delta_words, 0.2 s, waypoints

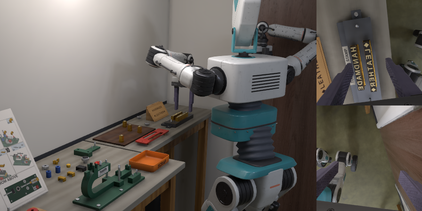R 528 392 2221, 0 100 0, 82 0 57, 128. L 145 561 2201, -1 100 1, 88 1 -47, 69. Base. Camera 632, 1 24 97, 100 -2 0

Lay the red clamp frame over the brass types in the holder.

R right 0 tipaway 0 L left 27 near 52 tipaway 0 open 16 B500500500
